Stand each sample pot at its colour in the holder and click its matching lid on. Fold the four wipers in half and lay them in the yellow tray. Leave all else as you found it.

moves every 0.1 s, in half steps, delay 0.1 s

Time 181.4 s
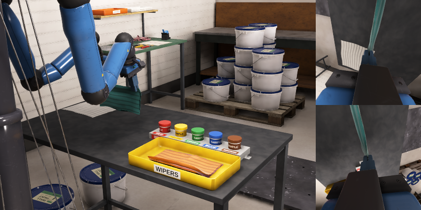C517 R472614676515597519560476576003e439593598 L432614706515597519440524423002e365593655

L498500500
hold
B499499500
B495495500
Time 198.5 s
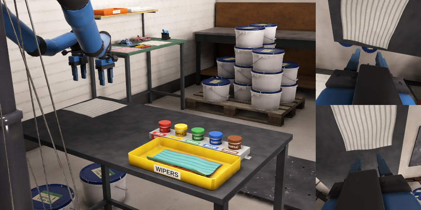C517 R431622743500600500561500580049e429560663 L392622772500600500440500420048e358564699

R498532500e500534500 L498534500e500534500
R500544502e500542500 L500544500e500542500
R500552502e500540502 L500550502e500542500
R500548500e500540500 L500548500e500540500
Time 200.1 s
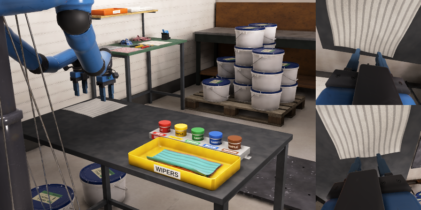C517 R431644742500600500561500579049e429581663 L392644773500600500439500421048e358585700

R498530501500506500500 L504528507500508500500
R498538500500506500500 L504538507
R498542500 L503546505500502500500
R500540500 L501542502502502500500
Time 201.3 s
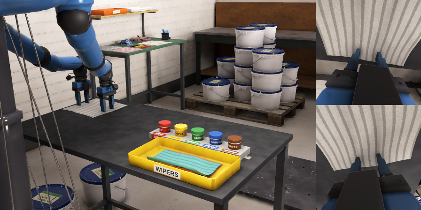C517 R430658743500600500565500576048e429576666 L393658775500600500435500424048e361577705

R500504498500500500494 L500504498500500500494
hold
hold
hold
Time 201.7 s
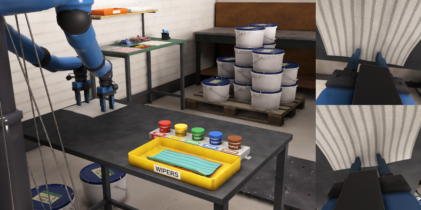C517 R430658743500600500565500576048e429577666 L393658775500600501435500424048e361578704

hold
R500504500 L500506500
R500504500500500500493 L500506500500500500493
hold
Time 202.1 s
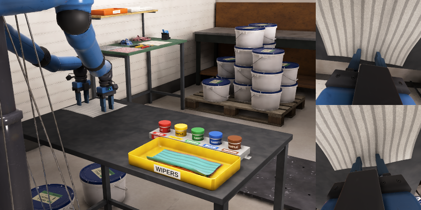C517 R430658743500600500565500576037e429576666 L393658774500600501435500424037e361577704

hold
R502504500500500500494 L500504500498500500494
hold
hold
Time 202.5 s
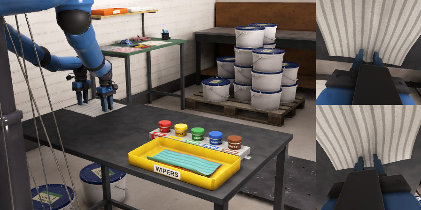C517 R430658743500600500565500576031e429576666 L393658774500600500435500424031e361577705

hold
R502504500500500500494 L500506500500500500493
hold
hold
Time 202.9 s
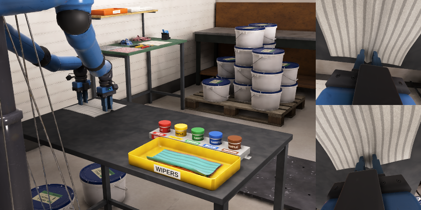C517 R430658743500600500565500576025e429576666 L393658775500600501435500424024e361577705

R502504500500500500493 L500504498500500500494
hold
hold
hold
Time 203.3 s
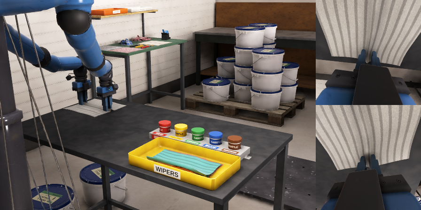C517 R430658743500600500565500576019e429576666 L393658775500600501435500424019e361578704

R500504498500500500494 L500506500498500500493
hold
hold
hold
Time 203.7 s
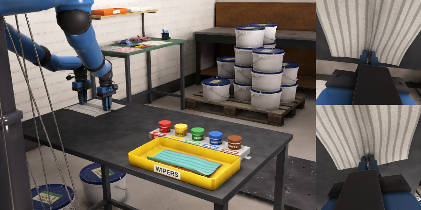C517 R430658743500600501565500576013e429577666 L393658775500600500435500424012e361577705

R500504498498500500494 L498504500500500500495
hold
R502504500500500500503
hold
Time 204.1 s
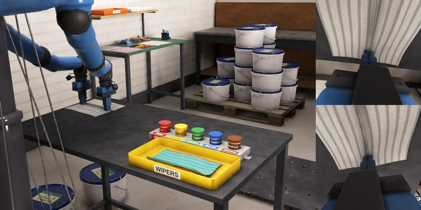C517 R430658743500600500565500576005e429576666 L393658775500600500435500424006e361577705

R502504499500500500495 L498506500500500500495
hold
hold
hold
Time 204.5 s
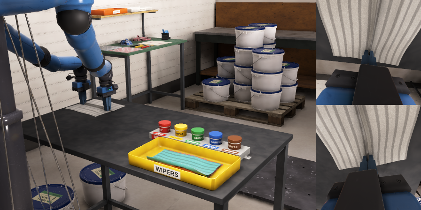C517 R430658743499600501565500576006e429577666 L393658775500600501435501424002e361577704

hold
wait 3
R502500499 L498502500
R502490499e500484502 L498492500e500486500
R502474500e499464504 L498474500e500468500
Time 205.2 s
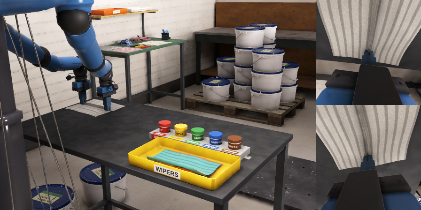C517 R430658743499600501565500576002e429577666 L393658775500600501435500424002e361578704

R500458500e500458502 L498456500e500460500
R499448496e499466496 L499446498e499464496
R499446496e499466494 L499446498e499464496
R500454498e500460500 L499456498e500460498
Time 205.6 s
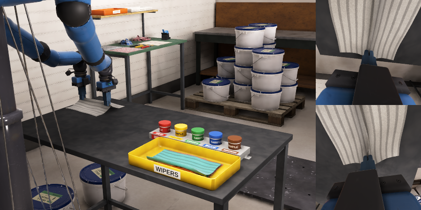C517 R430650743499600500565500576002e429570665 L393649775500600500435500424002e361570704

R502458500e500458502 L500460500e500458500
R502460500e500458500 L500460500e500460500
R500460500e500458500 L500458500e500458500
R500458498e500458500 L498458500e500458500
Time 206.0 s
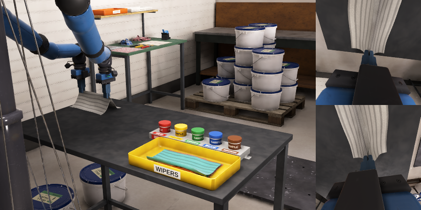C517 R430640743499600500565500576002e429561665 L393640774500600500435500424002e361561704

R500456498e500458500 L498456500e500458500
R500460498e500456502 L499460498e501456502
R500470498e499448506 L500470500e503450505
R500484500e499464506 L500484500e503464505
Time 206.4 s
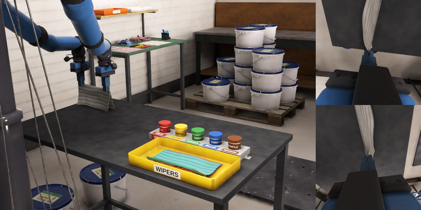C517 R430631743499600500565500576002e429551665 L393630774500600500435500424002e361552704

Re500488502 Le501490502
hold
hold
hold
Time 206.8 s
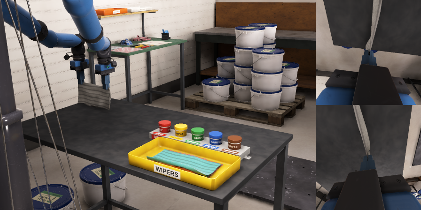C517 R430629743499600500565500576002e429546666 L393629774500600500435500424002e361547704

hold
L500498500
hold
R500498498
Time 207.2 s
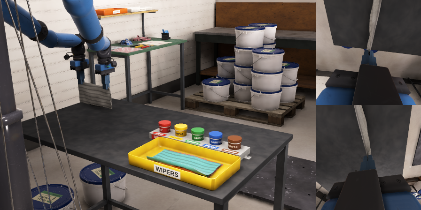C517 R430629743500600500565500576002e429546666 L393629774500600500435500424002e361547704

R501498496 L501498496
R502498490500498498500 L501496488500498500500
R506494483500496498500 L501494478502496499500
R506492475502496499500 L504492468502496499500
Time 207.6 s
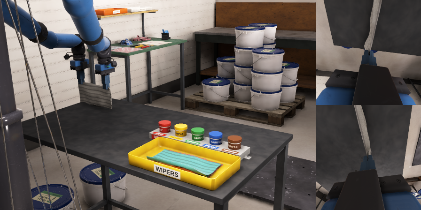C517 R430629742500600500565500576002e429549664 L393628774500600500435500424002e360550703

R509488469502496499500 L504490458502496499500
R511488462503494497500 L505488452502494499500
R512488458503494497500 L505488446504492499500
R511488453503492497500 L505486444505492497500
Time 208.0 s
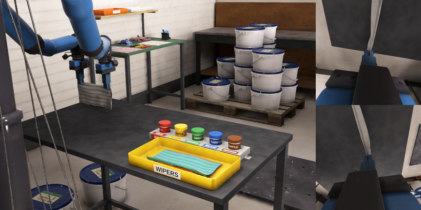C517 R433626736501600503562497579002e429561654 L394626765501600503439503421002e358562692

R514484452505492497500 L505486444503494497500
R514484452505492497500 L505486444502494499500
R514486452502492499500 L508488442502492499500
R514486452502492499500 L505488444503492497500
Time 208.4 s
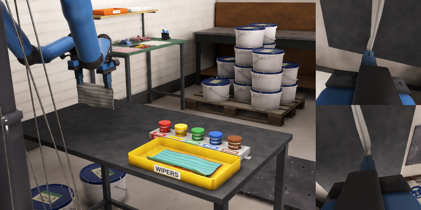C517 R436623725503600506557493582002e430571642 L395623753503600506443507418002e354572680

R513486454503492497500 L505486446503492497500
R513486454503492497500 L505486444503492497500
R514486452503494497500 L507486444504494499500
R514486452503494497500 L505488446504494499500
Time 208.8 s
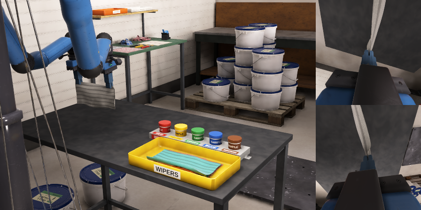C517 R439620715504599509552490585002e430577631 L397620740505599509448511415002e351578669

R514486452505492497500 L505488444503492497500
R513488454505492497500 L507486444503492497500
R513488456503492497500 L507486446502492499500
R512488460503494497500 L506488450502494499500
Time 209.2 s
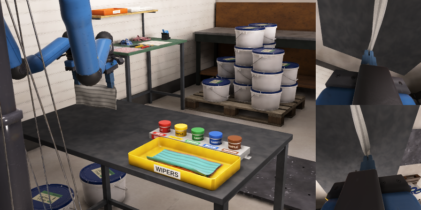C517 R441617705506599513547486587002e430582620 L398618729506599512453514413002e348582659

R510490467502496499500 L504490458502494499500
R508492475500496498500 L502492466502496499500
R506494483500496498500 L502494476502498499500
R503498486 L502496484
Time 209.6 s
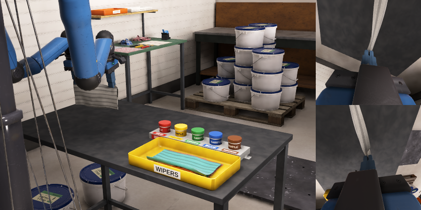C517 R444614697507599515543483589002e430584613 L399615718507599515457517411002e345584653

R501498494 L502498492500498500500
hold
hold
hold
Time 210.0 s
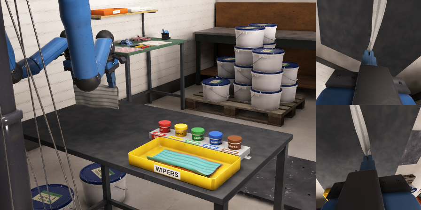C517 R444614695507599516542483589002e430584612 L399614716507598516458517411002e344584652

hold
B499499499
B495496496
B489489491
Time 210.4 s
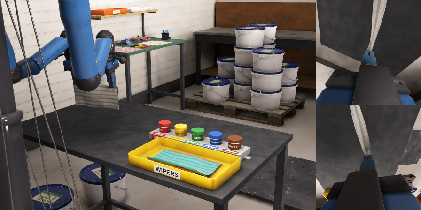C517 R444614695507599515542483589002e430584612 L400614716507599516458517411002e344584652

R501498494 B483482485
B477476480
B472472476
B468469473
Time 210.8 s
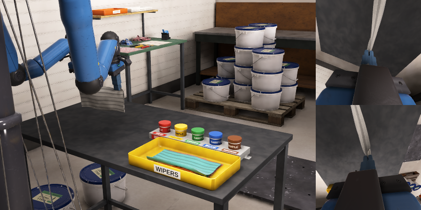C517 R453614680508599515547483587002e434584600 L410615703508599515453517413002e350584643

L499496496 B466467472
B466467472
B467468472
B469471474
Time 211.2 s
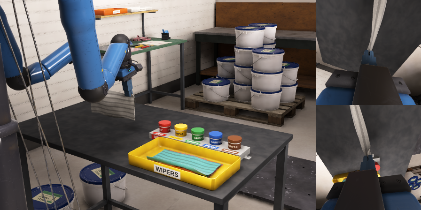C517 R467614652509599515554483582002e441584574 L426614679509598515446517418002e361584625

B474474477
B479479482
B485485487
B492492492
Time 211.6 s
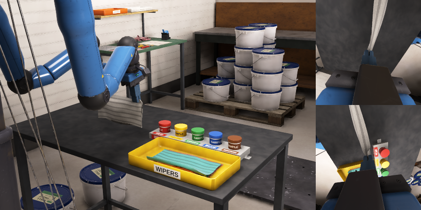C517 R475614630510598514559483579002e445584554 L436614660510598515441518421002e368584610

B498496497
B499494500
B499488501
B498480501
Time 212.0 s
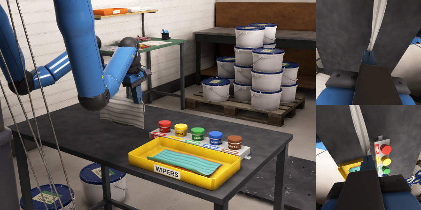C517 R477614628510599513560483578002e446584549 L438615658510599514440517422002e370584607

B497473500
B496467500
B495462500
B495457500
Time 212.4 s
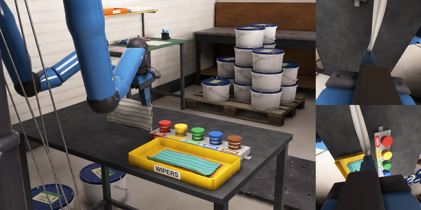C517 R487614619510599514560483578002e454584542 L447614648510598514440517422002e378584599

B495454500
B495451500
B494448500
B494446500
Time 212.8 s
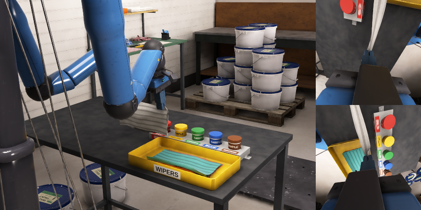C517 R500614607510599514560483578002e469584528 L460614636510599514440517422002e393584585

B494445500
B494445500
B494447500
B494450500
